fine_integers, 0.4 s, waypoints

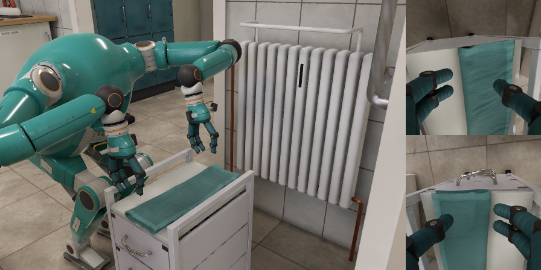R 474 -252 591, 19 -3 -98, -96 18 -20, 49, tips 0 -34 146, 12 33 147, -12 32 146. L 525 45 590, 27 -6 -96, 91 -30 27, 49, tips 0 34 145, 12 -33 146, -12 -33 147. Camera 1043 -821 1076, -48 78 -40, 86 51 -2
47366,-25230,59106,-19235,23064,-2252,4915,0,-3367,14556,1152,3274,14664,-1151,3243,14624,52536,4527,59010,23630,17216,2752,4947,0,3366,14547,1152,-3309,14650,-1152,-3272,14658

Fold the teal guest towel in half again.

48782,-28388,62293,-19868,23627,-899,4992,0,-3449,14554,1152,3290,14659,-1151,3256,14617,52672,880,61815,27117,12103,2098,4977,0,3388,14547,1152,-3323,14644,-1151,-3288,14652
